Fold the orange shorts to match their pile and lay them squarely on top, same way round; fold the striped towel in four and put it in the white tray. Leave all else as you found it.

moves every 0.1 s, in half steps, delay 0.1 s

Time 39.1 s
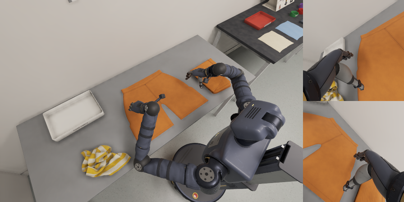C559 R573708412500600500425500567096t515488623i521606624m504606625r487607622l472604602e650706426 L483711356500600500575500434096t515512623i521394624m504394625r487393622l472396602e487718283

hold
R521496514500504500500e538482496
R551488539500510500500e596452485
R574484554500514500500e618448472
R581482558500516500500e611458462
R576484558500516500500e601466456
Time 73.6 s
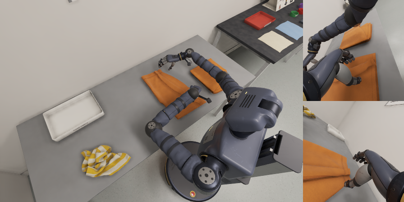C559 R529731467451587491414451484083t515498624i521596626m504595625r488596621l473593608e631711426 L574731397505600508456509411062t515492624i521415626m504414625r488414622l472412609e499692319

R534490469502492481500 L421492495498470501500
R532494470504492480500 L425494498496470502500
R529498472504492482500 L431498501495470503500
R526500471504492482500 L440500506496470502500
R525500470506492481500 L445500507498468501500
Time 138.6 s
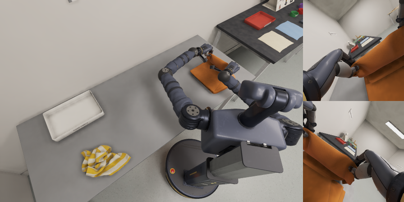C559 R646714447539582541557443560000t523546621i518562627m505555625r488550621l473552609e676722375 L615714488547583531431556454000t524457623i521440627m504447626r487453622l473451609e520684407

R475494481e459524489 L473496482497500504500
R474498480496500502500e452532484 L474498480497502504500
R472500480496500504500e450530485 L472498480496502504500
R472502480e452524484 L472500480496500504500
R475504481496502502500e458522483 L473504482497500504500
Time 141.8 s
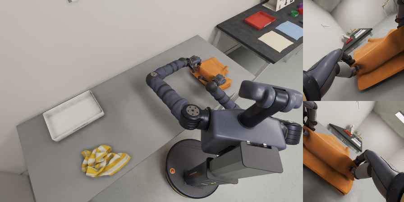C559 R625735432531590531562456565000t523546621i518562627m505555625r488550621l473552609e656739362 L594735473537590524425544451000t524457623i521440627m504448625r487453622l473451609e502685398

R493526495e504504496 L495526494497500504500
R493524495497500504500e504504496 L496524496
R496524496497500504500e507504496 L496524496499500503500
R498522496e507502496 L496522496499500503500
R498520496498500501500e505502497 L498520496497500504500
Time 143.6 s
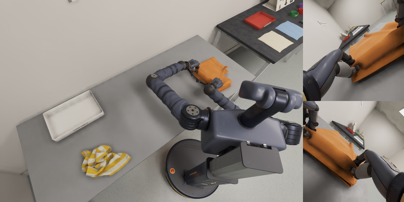C559 R623741431528591531563459566000t523546621i518562627m505556625r488550621l473552609e657740361 L593741472534591523424541450000t524457623i521440627m504447625r487453622l473451609e502687397

hold
hold
R500506500t497526485i501474490 Ll500499500
R502510499496500502500t496516492i501480493m500495497r500505501l499505500 L497506499t495479489i499520492m500504497r500494500l498494501
R501508497t492495500i500496497m499506499r500512501l498512501 Lt492501498i500503496m500492499r500487500l498487501
Rt490480503i499506498m499512500r500515500l498517500 L496506500t491517501i500491498m500488499r499480500l499478500
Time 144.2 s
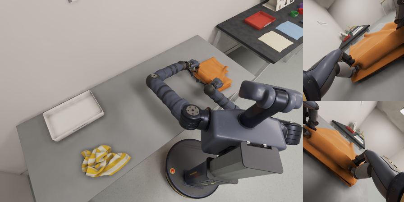C559 R623742430527592530563460567001t524544621i520562627m505558625r487556622l472557610e657740360 L593741471534591523424541450001t523458622i521439627m504444625r487447622l471445610e502687397

R500504500497498499500t490478503i501508498m499513500l500511500 L496504500t491520502i500490498m500486500r501487500l501484500
R500500500t493480502i501509499m499509500r500509499l501507499 L497500499t493519502i500490500m500487501r501491500l501491499
R499496498500498500500t496487501i500506500m500503500r500506500l502505499 L499496498t497510501i500496500m500494501r501495500l501496499
R496496497t500497500i500501500 L496498497t498507500i500500501
R497498499500498500500t501503500i500499501 L496500497t500505500i500501500m500501500
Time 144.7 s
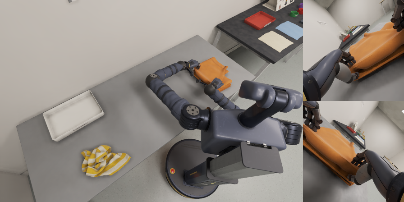C559 R623742430527592529562460568037t513519624i521572625m504570625r487570622l473572609e657740360 L592741471534591523424541450035t513479624i521429625m504429626r488430622l472428609e501687397

R497498499t502505500 Lt501499500i500501500
Ri500499500 L499498498t501497501
R499498498500498500500i500499500 Lt501496500
L499498498
hold
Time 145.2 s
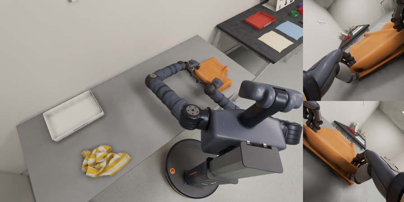C559 R622741430527592530560460569031t515524624i521570625m504570625r487570622l473572609e658740360 L591741471534591523424541450032t515476624i521430625m504430626r488430622l472427609e501687396

hold
L500500500
R499498498
R492494493500494500500e509498504 L493498495498498501500
R485490488500486500500e516496505 L488496490
R482484487502480499500e517498503 L485492488499500503500
R485480488503478501500e518500500 L482490487499500503500
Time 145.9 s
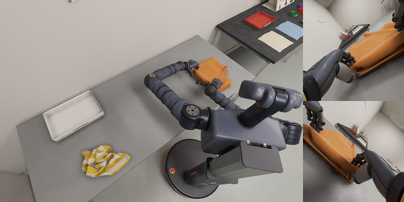C559 R619739428524591532554460574031t515524624i521570625m504570625r487570622l473572609e660739361 L589740469533592522424539449032t515476624i521430625m504430626r488430622l472427609e499684395

R493474490498476501500 L482488487497498504500
R498466496495474503500 L485486488
R508456503491474505500 L487484491497498504500
R515448504487474506500 L490480494496498506500
R521446507487472505500e534472528 L491474496495496507500
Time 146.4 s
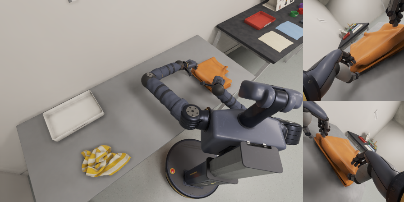C559 R619729427513594531536466587031t515524624i521570625m504570625r487570622l473572609e665737363 L585736466529593520423536447032t515476624i521430625m504430626r488430622l472427609e495679393

R524448508487472505500e539468529 L491472496493494508500
R523454511488478504500 L491468496493494508500
R523460515490484503500 L492464497495494507500
R527462518490488503500 L493462499496494509500e502460499
R530464520489490501500e524468526 L496462502494492510500
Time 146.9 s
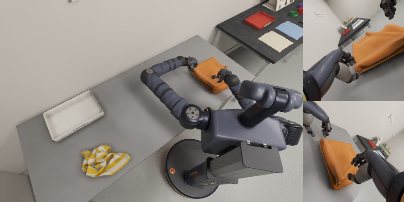C559 R626717430505597522519477596031t515524624i521570625m504570625r487570622l473572609e672730370 L582728465521596517424527441032t515476624i521430625m504430626r488430622l472427609e495669393

R535466525491490500500e539456528 L499464503493490508500
R537468529491490500500e547452526 L502466504491490509500
R538470530490490503500e554448522 L503468505491490509500
R539472534490490503500e556444519 L502468508493488508500
R543474537491490500500e545454513 L502468508492488506500
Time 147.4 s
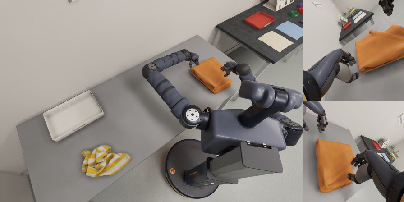C559 R636708438502599513509486599031t515524624i521570625m504570625r487570622l473572609e685717376 L582718467512599511429516431032t515476624i521430625m504430626r488430622l472427609e498661395

R546476537491490500500 L505468509492488506500
R544480538492490502500 L507470510493490508500
R544484538494492501500 L508472512493490508500
R544486538494492501500 L508474512492490506500
R542490539494492501500 L506474513494490505500
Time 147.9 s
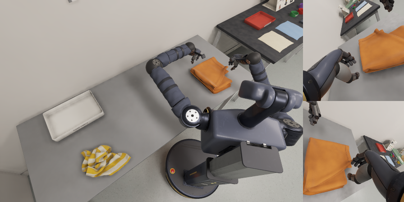C559 R648703448501600506500494600031t515524624i521570625m504570625r487570622l473572609e691709379 L583711469505600504436506424032t515476624i521430625m504430626r488430622l472427609e504655397

R539492538494492501500 L508476512495492507500
R538494535494494501500 L507478510496492506500
R536496531496494500500 L507482510496494504500
R529498526497494499500 L506484508496494504500
R517498516 L504490504
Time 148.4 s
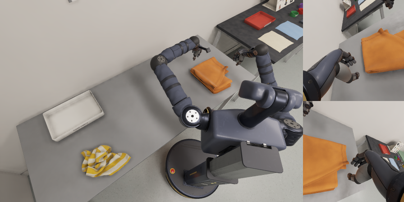C559 R657702457500600500494500600031t515524624i521570625m504570625r487570622l473572609e693703380 L585705472500600500441500419032t515476624i521430625m504430626r488430622l472427609e510651400

hold
hold
R499500498
hold
hold
hold
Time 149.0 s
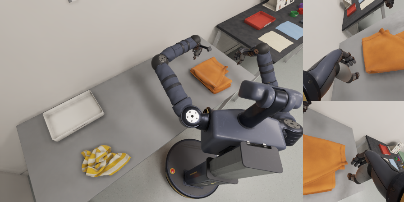C559 R658702458500600500494500600031t515524624i521570625m504570625r487570622l473572609e693703380 L585705472499600500442499419032t515476624i521430625m504430626r488430622l472427609e511651400

L500502500
hold
L501500502
hold
hold
R500510509498496501500t500508500i500491500m500492500r500491500l500492500
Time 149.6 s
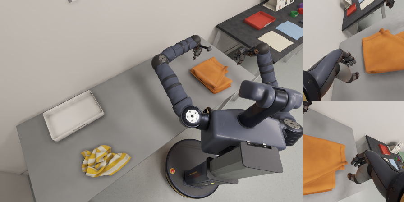C559 R658702458500600500494500600031t515524624i521570625m504570625r487570622l473572609e693703380 L585705472499600500442499419032t515476624i521430625m504430626r488430622l472427609e511651400

R499520521498494501500t500504500i500497500m500499500r500494500l500494500
R498526528500492500500t501517496i500491498m500496499r500494500l500494500
R498530528502490499500t500504500i500495500m500495500r500496500l500496500
R497536530501488502500m500496500r500496500l500496500
R497540530501486502500t499498502m500496501
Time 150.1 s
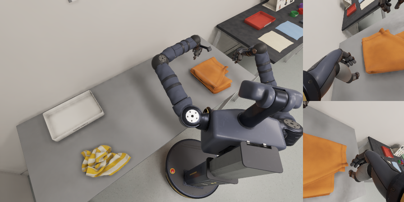C559 R658708464500600500486500599012t515535623i521561625m504563625r487562622l473564609e691704381 L585705472499600500442499419032t515476624i521430625m504430626r488430622l472427609e511651400

R497544530500486500500t501507498i500495498m500498499
R499546530500486500500t502521492i499488496m500494498
R499548530500486500500t500499500i500501500m500498500
R497550526502486499500m500500501
R498550523503486501500
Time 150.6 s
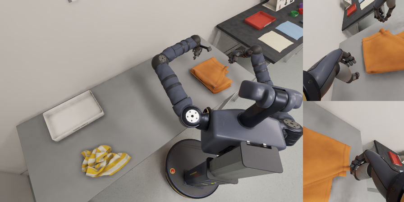C559 R657723473500600499472501596005t515538623i521558625m504559625r487560622l473562609e688706381 L585705472499600500442499419032t515476624i521430625m504430626r488430622l472427609e511651400

R501548520501486502500
R500546518500488500500
R498546514502488499500
R499544512500490500500
R500542509500492500500
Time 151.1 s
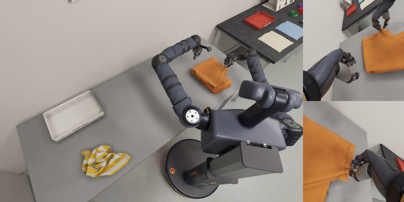C559 R657734477500600499461501592010t515534624i521559625m504559625r487560622l473562609e684707382 L585705472499600500442499419032t515476624i521430625m504430626r488430622l472427609e511651400

R499536507503492501500
R500530504500494500500
R501516502
hold
R500500500
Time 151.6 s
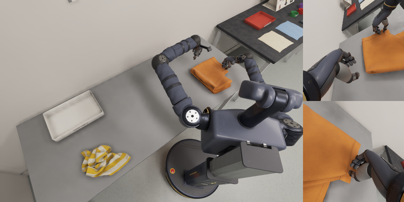C559 R657742479500600499457501590010t515534624i521559625m504559625r487560622l473562609e683708382 L585705472499600500442499419032t515476624i521430625m504430626r488430622l472427609e511651400

hold
hold
R500504500
R500506500
R500508500i500500501
R500508500
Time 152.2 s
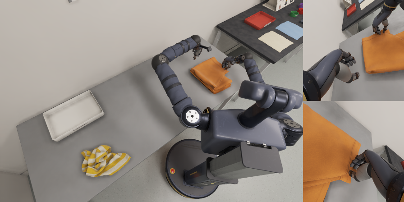C559 R657742479500600499457501590010t515534624i521559625m504559625r487560622l473562609e683709382 L585705472499600500442499419032t515476624i521430625m504430626r488430622l472427609e511651400

R502508499t500501501
R502510499500500500500i500501500
R500512500
Rt500501500i500502500
R502512499t500501499m499501500
hold
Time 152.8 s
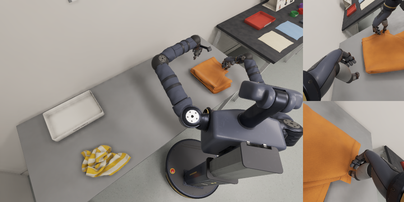C559 R657742479500600500457500590010t515534625i521559625m504559625r487560622l473562609e683709382 L585705472499600500442499419032t515476624i521430625m504430626r488430622l472427609e511651400

hold
Ri500502501
R502514499
hold
Rm501500501
Rt501501500
hold
Ri500503500
Rm500501500
hold
Rt501501499
hold
R501500502500500500500i501502501
R501488502i500503501r500498500l500497500
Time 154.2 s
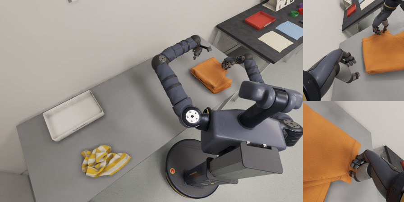C559 R657742479500600500457500590011t515534624i521560625m504560625r487560622l473562609e683709382 L585705472499600500442499419032t515476624i521430625m504430626r488430622l472427609e511651400

R500476500t500505499i500499500m500499500r500495500l500495500
R499456498500504500500t500510498i499495499m500497499
R499440494500508500500t501511497i500493498m500496499
R498434487500514500500t500495501i500501500m500501500r500504500l500504500
R499434480498518501500i500503501
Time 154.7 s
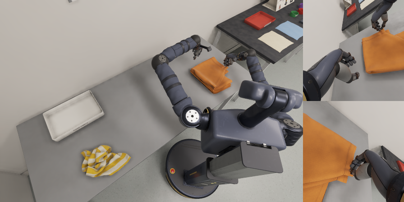C559 R657730477500600500462500593000t516542622i521556624m504557625r487556622l472558609e685706382 L585705472499600500442499419032t515476624i521430625m504430626r488430622l472427609e511651400

R499434471499518498500i500503501
R496436462499518498500
R494442456498518501500
R494448454498518501500
R495456455500514500500
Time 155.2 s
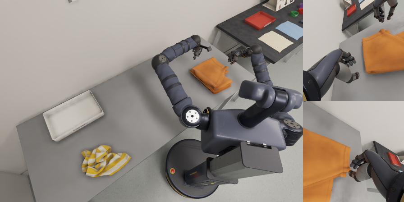C559 R656713467500600500479500598010t515534624i521559625m504560625r487560622l472562609e689706381 L585705472499600500442499419032t515476624i521430625m504430626r488430622l472427609e511651400

R496466462500510500500
R497482477498506501500
hold
hold
hold
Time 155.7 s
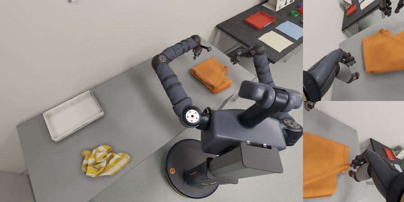C559 R655709462499600500484500599011t515534624i521559625m504560625r487560622l472562609e691706380 L585705472499600500442499419032t515476624i521430625m504430626r488430622l472427609e511651400

hold
B497500495
B492500486
B486500475
R504496496 B480501465
